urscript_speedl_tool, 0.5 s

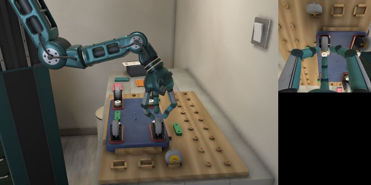R 58 386 717, 0 100 0, -90 0 44, 30, tips 0 -24 152, 20 12 152, -20 11 152. Base. Camera 1323, -1 40 92, 100 1 0

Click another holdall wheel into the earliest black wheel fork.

speedl(in_tool([0.000, 0.000, 0.000, 0.00, 0.00, 0.00]), a=5)
rq_move(226)
set_thumb([0.000, 0.014, 0.000])
set_index([-0.014, -0.009, 0.000])
set_middle([0.015, -0.009, 0.000])
set_base([0.000, 0.000, 0.000])
